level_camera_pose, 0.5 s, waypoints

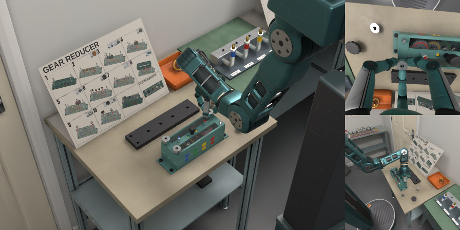R 109 1148 1167, 0 100 0, -97 0 -25, 22, tips 0 -21 151, 17 10 151, -15 9 150. Base. Camera 1243, -1 71 71, 100 1 0
R527787542500600500403500475022t500500500i500500500m500500500 B500500500

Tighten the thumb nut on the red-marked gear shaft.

R528787541500600500403500476028t500497500i502501500m496503500
